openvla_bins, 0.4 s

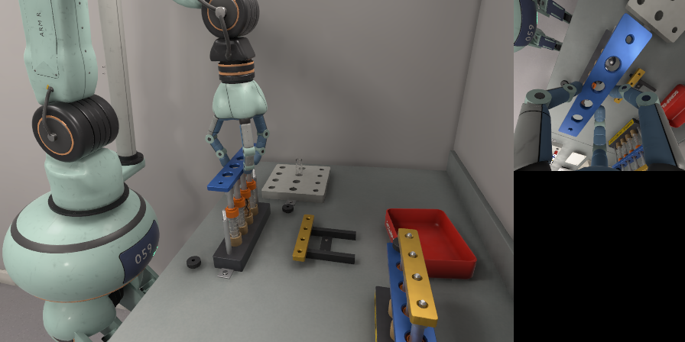R -24 -18 607, 6 90 43, 96 7 -28, 40, tips 0 -36 146, 20 13 146, -21 13 146. Base. Camera 406, -7 -91 -41

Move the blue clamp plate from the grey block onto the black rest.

154 119 115 128 128 128 45 128 128 128 128 128 128 128 128 128 128 128 128
